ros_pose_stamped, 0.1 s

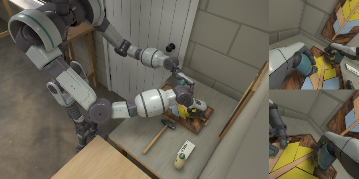R 847 97 887, 10 4 -99, 91 39 10, 0, tips 24 49 132, 28 65 135, 9 55 82. L 747 191 914, 23 -77 -60, -93 -36 9, 0, tips 22 -44 153, 24 -72 155, 8 -54 93. Base. Camera 787 -750 1897, -27 63 -73, 90 43 3
right_pose: {position: {x: 0.8470, y: 0.0974, z: 0.8871}, orientation: {x: 0.549, y: 0.834, z: 0.043, w: 0.030}}
right_gripper: {position: 0.0000}
right_thumb: {thumb_x: 0.0244, thumb_y: 0.0486, thumb_z: 0.1322}
right_index: {index_x: 0.0278, index_y: 0.0646, index_z: 0.1351}
right_middle: {middle_x: 0.0090, middle_y: 0.0546, middle_z: 0.0824}
left_pose: {position: {x: 0.7472, y: 0.1915, z: 0.9144}, orientation: {x: 0.747, y: -0.489, z: 0.346, w: 0.288}}
left_gripper: {position: 0.0000}
left_thumb: {thumb_x: 0.0218, thumb_y: -0.0439, thumb_z: 0.1532}
left_index: {index_x: 0.0242, index_y: -0.0724, index_z: 0.1546}
left_middle: {middle_x: 0.0085, middle_y: -0.0543, middle_z: 0.0929}
base: {forward: 0.0000, left: 0.0000, turn_left: 0.000}

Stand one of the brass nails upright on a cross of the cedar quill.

right_pose: {position: {x: 0.8469, y: 0.0974, z: 0.8951}, orientation: {x: 0.549, y: 0.834, z: 0.043, w: 0.030}}
right_thumb: {thumb_x: 0.0244, thumb_y: 0.0496, thumb_z: 0.1321}
right_index: {index_x: 0.0278, index_y: 0.0629, index_z: 0.1342}
right_middle: {middle_x: 0.0090, middle_y: 0.0546, middle_z: 0.0834}
left_pose: {position: {x: 0.7472, y: 0.1915, z: 0.9145}, orientation: {x: 0.747, y: -0.489, z: 0.345, w: 0.288}}
left_thumb: {thumb_x: 0.0218, thumb_y: -0.0435, thumb_z: 0.1532}
left_index: {index_x: 0.0242, index_y: -0.0726, index_z: 0.1547}
left_middle: {middle_x: 0.0085, middle_y: -0.0543, middle_z: 0.0933}
